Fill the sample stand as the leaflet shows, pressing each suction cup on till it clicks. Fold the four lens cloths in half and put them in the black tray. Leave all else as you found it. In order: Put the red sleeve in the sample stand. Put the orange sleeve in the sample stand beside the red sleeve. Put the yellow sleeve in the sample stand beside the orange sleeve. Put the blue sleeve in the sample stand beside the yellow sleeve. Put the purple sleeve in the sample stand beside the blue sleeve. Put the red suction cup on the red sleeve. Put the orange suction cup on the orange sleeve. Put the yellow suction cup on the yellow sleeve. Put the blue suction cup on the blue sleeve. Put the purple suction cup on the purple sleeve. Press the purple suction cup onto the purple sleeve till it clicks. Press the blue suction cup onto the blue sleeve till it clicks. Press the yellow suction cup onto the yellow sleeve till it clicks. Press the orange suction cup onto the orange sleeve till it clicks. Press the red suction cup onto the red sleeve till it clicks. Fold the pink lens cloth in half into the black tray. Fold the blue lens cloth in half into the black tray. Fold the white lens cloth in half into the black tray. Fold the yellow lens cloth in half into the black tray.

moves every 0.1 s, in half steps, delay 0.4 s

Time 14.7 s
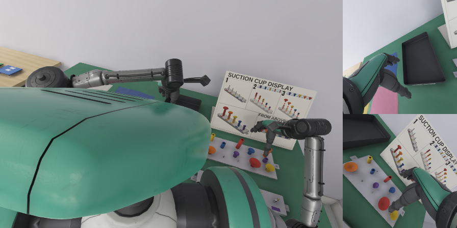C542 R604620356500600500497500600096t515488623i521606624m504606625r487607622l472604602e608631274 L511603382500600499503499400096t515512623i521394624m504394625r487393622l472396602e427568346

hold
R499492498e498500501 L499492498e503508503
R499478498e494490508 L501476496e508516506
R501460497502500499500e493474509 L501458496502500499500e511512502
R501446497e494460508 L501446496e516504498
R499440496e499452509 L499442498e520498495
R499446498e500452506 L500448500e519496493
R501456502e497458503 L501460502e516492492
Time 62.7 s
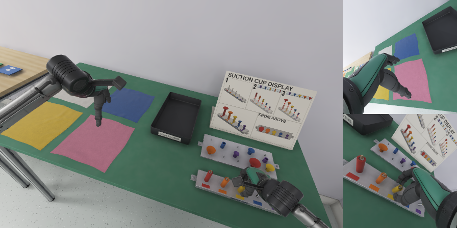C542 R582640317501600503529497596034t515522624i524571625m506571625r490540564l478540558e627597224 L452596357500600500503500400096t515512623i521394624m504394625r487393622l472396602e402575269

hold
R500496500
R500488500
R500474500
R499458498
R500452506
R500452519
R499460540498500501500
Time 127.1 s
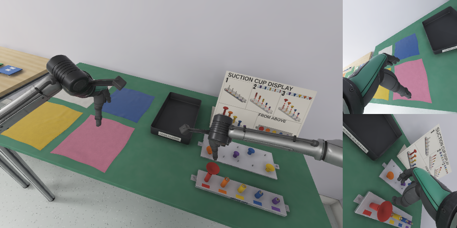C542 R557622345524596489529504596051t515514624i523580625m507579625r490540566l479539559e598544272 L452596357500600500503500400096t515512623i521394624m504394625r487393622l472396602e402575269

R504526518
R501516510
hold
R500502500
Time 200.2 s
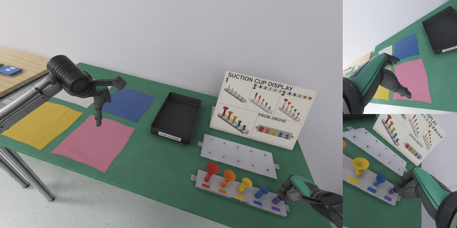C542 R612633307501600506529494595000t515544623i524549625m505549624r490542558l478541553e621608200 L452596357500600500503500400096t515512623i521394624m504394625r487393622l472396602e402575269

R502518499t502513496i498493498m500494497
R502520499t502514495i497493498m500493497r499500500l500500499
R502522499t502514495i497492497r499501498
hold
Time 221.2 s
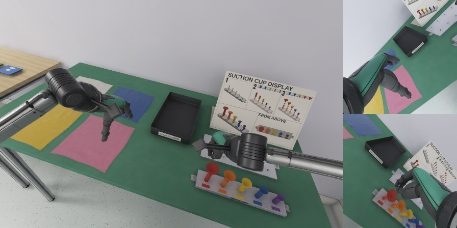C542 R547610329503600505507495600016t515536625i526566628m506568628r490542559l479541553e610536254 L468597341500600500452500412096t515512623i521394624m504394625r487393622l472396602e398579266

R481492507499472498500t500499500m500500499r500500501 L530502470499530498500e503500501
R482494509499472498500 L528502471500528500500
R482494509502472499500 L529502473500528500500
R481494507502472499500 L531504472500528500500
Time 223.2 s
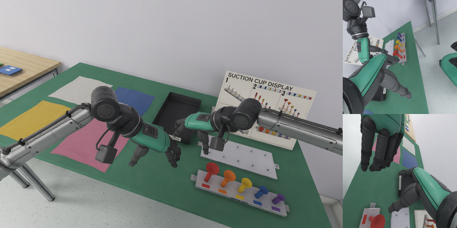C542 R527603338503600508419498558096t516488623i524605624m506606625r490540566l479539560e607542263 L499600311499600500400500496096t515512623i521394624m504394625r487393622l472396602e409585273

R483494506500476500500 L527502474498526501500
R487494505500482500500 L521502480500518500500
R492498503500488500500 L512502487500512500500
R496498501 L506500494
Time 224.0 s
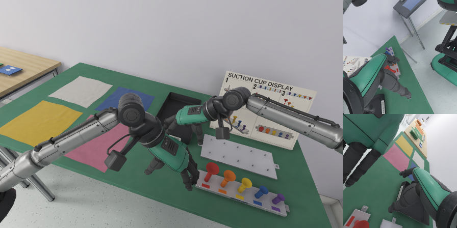C542 R521601340503600509404500529096t516488623i524605624m506606625r490540566l479539560e601547271 L509602302500600500404500529096t515512623i521394624m504394625r487393622l472396602e418586278

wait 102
Ri499500500r500499504l500500501
Ri498500500m499500500r499500521l501497511
Rm498500500r497523548l499507536
Ri498501500r497558549l494539546
Rr499559530l491561530
Rr500541506l494555505
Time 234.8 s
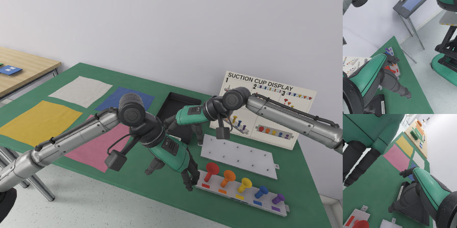C542 R521601340503600509404500529096t516488623i524605624m506606625r490540567l479539560e601547271 L509601302500600500404500529096t515512623i521394624m504394625r487393622l472396602e418586278

Rr500517498l498529493
Rr500508498l501510495
Rr500503499l501504498
hold
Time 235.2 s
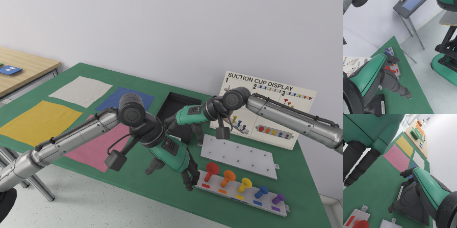C542 R521601340503600509404500529096t516488623i521605625m504606625r487589623l473575610e601547271 L509601302500600500404500529096t515512623i521394624m504394625r487393622l472396602e418586278

hold
hold
hold
R501498497 B500501500
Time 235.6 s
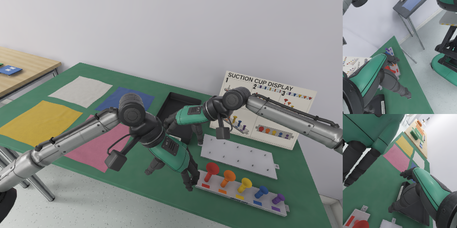C542 R521601340503600509404500529096t515488623i521604625m504606625r488607621l472604603e601547271 L509601302500600500404500529096t515512623i521394624m504394625r487393622l472396602e418586278

R503498497 B501502500
R503498497
R503500497 B502502500
R507500495 B502503500
R509500495 B503504500
R509500495 B503505500
R511498494 B503506500
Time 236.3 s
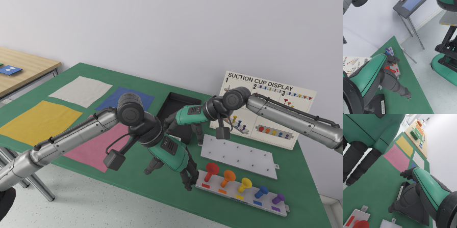C542 R521601340503600509404500529096t515488623i521604625m504606625r488607621l472604603e601547271 L508601302500600500404500529096t515512623i521394624m504394625r487393622l472396602e418586278

R513498493 B503506500
R512498492 B504506500
R516500490 B505507500
R516500492 B505507500
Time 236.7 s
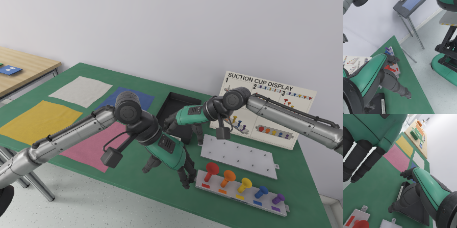C542 R521601340503600509404500529096t515488623i521604625m504606625r488607621l472604603e601548271 L506601303500600500404500529096t515512623i521394624m504394625r487393622l472396602e416586279

R516500490 B505508500
R517500488 B505508500
R519500487 B506509500
R519498489 B506510500
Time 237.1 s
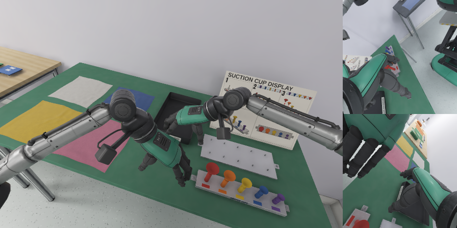C542 R521601340503600509404500529096t516488623i521604625m504606625r488607621l472604603e601548270 L504601305500600500404500529096t515512623i521394624m504394625r487393622l472396602e414586281

R519498489 B507511500
R519498489 B507510500
R521498486 B507510500
R525502487 B507511500
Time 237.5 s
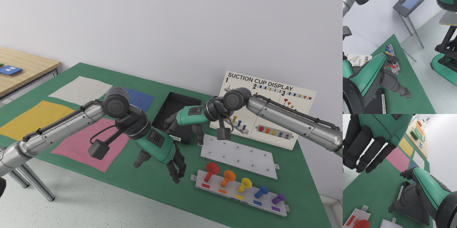C542 R522601340503600509404500529096t515488623i521604625m504606625r488607621l472604603e601549270 L500601307500600500404500529096t515512623i521394624m504394625r487393622l472396602e410586283

R526500484 B507512500
R524500485 B508513500
R524498485 B508513500
R526498484 B509513500
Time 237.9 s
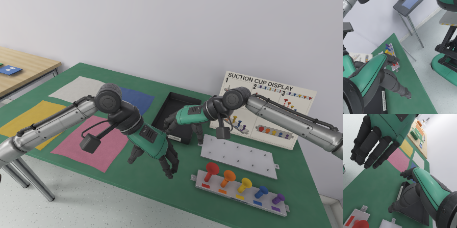C542 R521601340503600509404500529096t516488623i521604625m504606625r488607621l472604603e600549269 L496602310500600500404500529096t515512623i521394624m504394625r487393622l472396602e406586286

R528500484 B508513500
R530500483 B509514500
R528500482 B509514500
R528498482 B509514500
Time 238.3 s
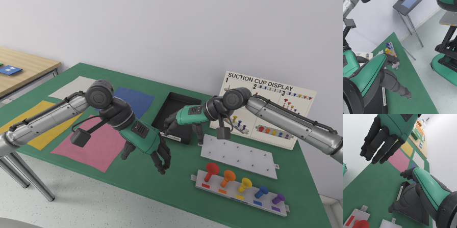C542 R521601340503600509404500529096t515488623i521604625m504606625r488607621l472604603e598551268 L490601313500600500404500529096t515512623i521394624m504394625r487393622l472396602e400586289

R528500484 B509514500
R530498483 B509515500
R532498482 B510515500
R531500480 L499500498 B510515500
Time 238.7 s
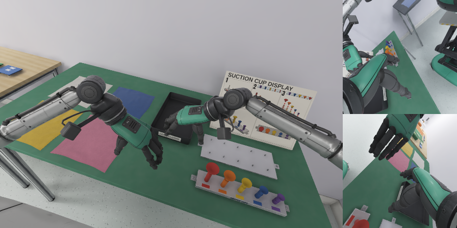C542 R522601340502600509404500529096t516488623i521604625m504606625r488607621l472604603e597553266 L485601316500600500404500529096t515512623i521394624m504394625r487393622l472396602e395586292

R529500481 B510515500
R532500482499500498500 B509516500
R531498480 B510516500
R531498480 B510515500
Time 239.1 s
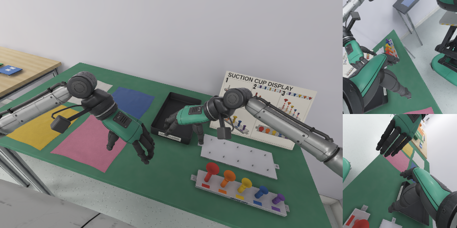C542 R522601340502600509404500529096t516488623i521604625m504606625r488607621l472604603e594556265 L478601320500600500404500529096t515512623i521394624m504394625r487393622l472396602e389586296

R532500482500500500500 B510515500
R532500482 B510516500
R531500480 B510516500
R529498481 B510516500
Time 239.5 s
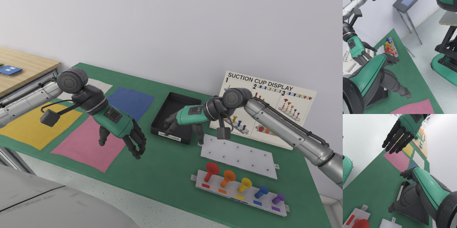C542 R522601340503600509404500529096t515488623i521604625m504606625r488607621l472604603e591559263 L472601323500600500404500529096t515512623i521394624m504394625r487393622l472396602e382586300

R531498480 B510516500
R534500482 B510515500
R532500482 B509515500
R532500482 B509515500
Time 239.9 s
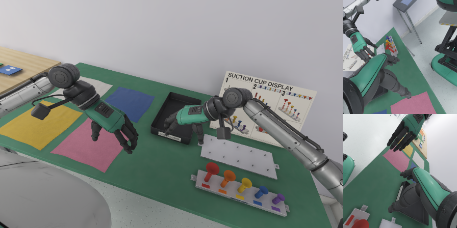C542 R522601340503600509404500529096t515488623i521604625m504606625r488607621l472604603e587563260 L465602328500600500404500529096t515512623i521394624m504394625r487393622l472396602e375586304

R529498481 B510515500
R529498481 B510515500
R530500483 B509515500
R530500483 B509515500
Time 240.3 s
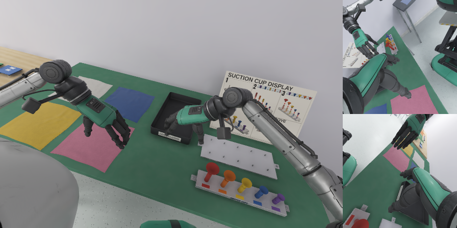C542 R522601340503600509404500529096t515488623i521604625m504606625r488607621l472604603e582567259 L459602331500600500404500529096t515512623i521394624m504394625r487393622l472396602e369586307

R529498481 B509514500
R528498484 B509514500
R528500484 B509513500
R528500484 B509514500
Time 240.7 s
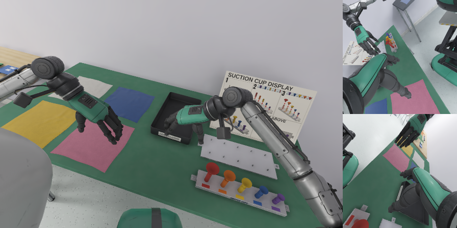C542 R522601340503600509404500529096t515488623i521604625m504606625r488607621l472604603e576571257 L452602335500600500404500529096t515512623i521394624m504394625r487393622l472396602e363586311

R527500486 B508513500
R524498485e500510483 B508513500
R524498485e500504483 B508512500
R526500484 B508512500
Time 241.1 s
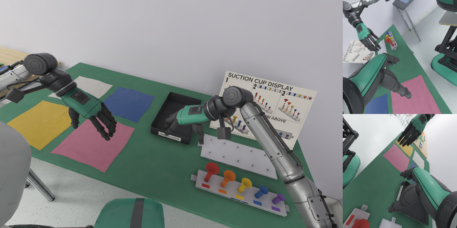C542 R522601340503600509404500529096t515488623i521604625m504606625r488607621l472604603e571575256 L447602339500600500404500529096t515512623i521394624m504394625r487393622l472396602e357586315

R523500488 B507511500
R523500488 B507511500
R521500486 B507511500
R521498486 B507510500
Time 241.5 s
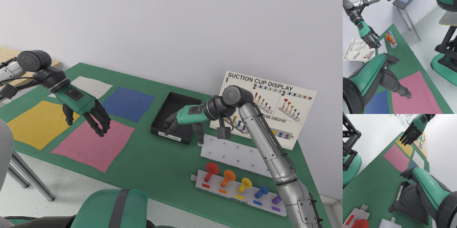C542 R522601340503600509404500529096t515488623i521604625m504606625r488607621l472604603e565578256 L441602342500600500404500529096t515512623i521394624m504394625r487393622l472396602e351586318

R519498489 B506510500
R519500489 B505509500
R518500490 B505509500
R516498490 B505508500
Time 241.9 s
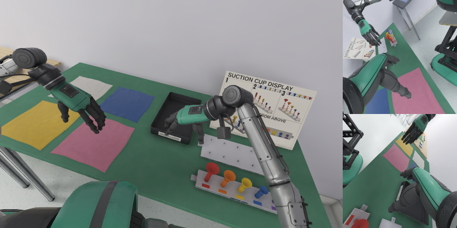C542 R522601340503600509404500529096t516488623i521604625m504606625r488607621l472604603e560580255 L437601345500600500404500529096t515512623i521394624m504394625r487393622l472396602e346586321

R516500490 B505508500
R514500491 B505507500
R514500493 B504506500
R513500493 B503505500
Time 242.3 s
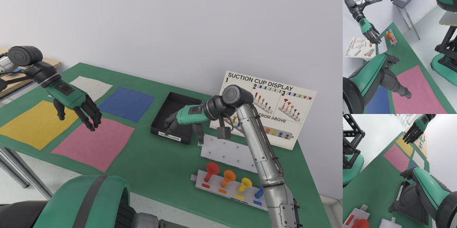C542 R522601340503600509404500529096t515488623i521604625m504606625r488607621l472604603e556582255 L433601347500600500404500529096t515512623i521394624m504394625r487393622l472396602e343586323

R510500492 B503505500
R510498492 B503505500
R507498495 B503504500
R506500498 B502503500
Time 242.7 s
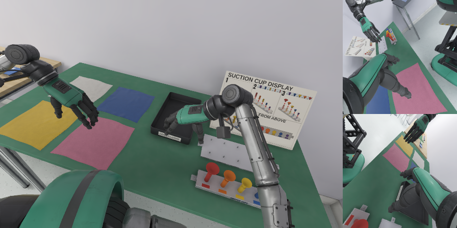C542 R522601340503600509404500529096t515488623i521604625m504606625r488607621l472604603e553584256 L430602349500600500404500529096t515512623i521394624m504394625r487393622l472396602e340586325

R506500498 B502503500
R507500495
B501502500
hold
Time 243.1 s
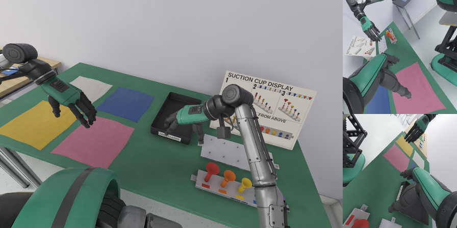C542 R521601340503600509404500529096t516488623i521604625m504606625r488607621l472604603e550584256 L428602350500600500404500529096t515512623i521394624m504394625r487393622l472396602e338586326

hold
hold
hold
hold
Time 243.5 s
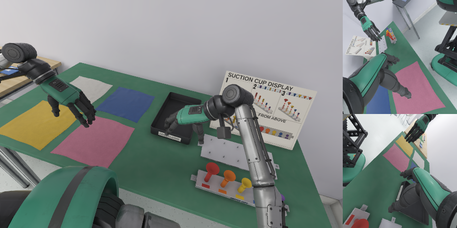C542 R522601340503600509404500529096t515488623i521604625m504606625r488607621l472604603e549585256 L427602350500600500404500529096t515512623i521394624m504394625r487393622l472396602e337586327

hold
hold
hold
hold
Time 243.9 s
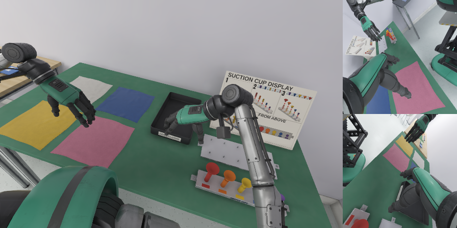C542 R522601340503600509404500529096t515488623i521604625m504606625r488607621l472604603e549585256 L427602350500600500404500529096t515512623i521394624m504394625r487393622l472396602e336586327

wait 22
R500500500
R501502502501502502500
R501506504499504504500e498510501
R502508506499506504500e497516503
R501510510500508506500e496520508
R500512513501510508500e496520506
R499516515500510511500e495524504
R496516518500510511500e493528511
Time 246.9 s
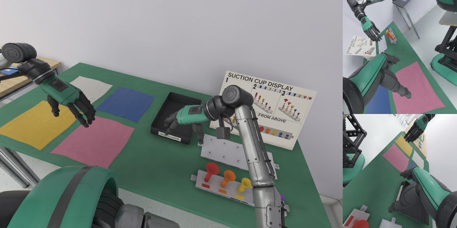C542 R522602340501600509405499530096t515488623i521604625m504606625r488607621l472604603e549586256 L427602350500600500404500529096t515512623i521394624m504394625r487393622l472396602e336586327

R492518520498510511500e493532515
R487518524498510513500e491534518
R483520529499510515500e489536523
R476520534499508515500e487538528
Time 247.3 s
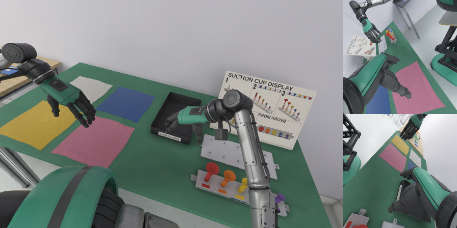C542 R522604343496600509407493536096t515488623i521604625m504606625r488607621l472604603e548590257 L427602350500600500404500529096t515512623i521394624m504394625r487393622l472396602e336586327

R469520538499508515500e485538535
R460520544499506515500e484538539
R451516547499504515500e482536546
R441512550499502515500e478534552
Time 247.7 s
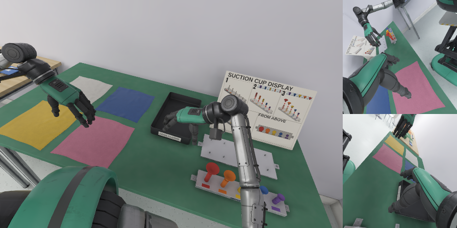C542 R519608348488599508411485543096t515488623i521604625m504606625r488607621l472604603e546597261 L427602350500600500404500529096t515512623i521394624m504394625r487393622l472396602e336586327

R434506553498500513500e476528559
R425502552498496511500e476522564
R419498552499494509500e473518569
R410492553498494507500
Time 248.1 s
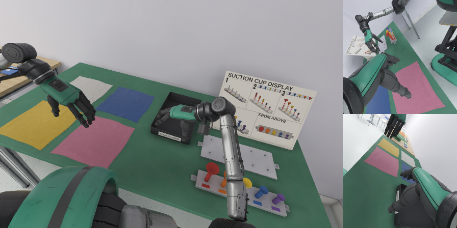C542 R510613357477597506415477547096t515488623i521604625m504606625r488607621l472604603e543604269 L427602350500600500404500529096t515512623i521394624m504394625r487393622l472396602e336586327

R405488548499492504500
R401486543500490500500e472494571
R401482539501490497500e474484571
R404480534502490493500e473476569
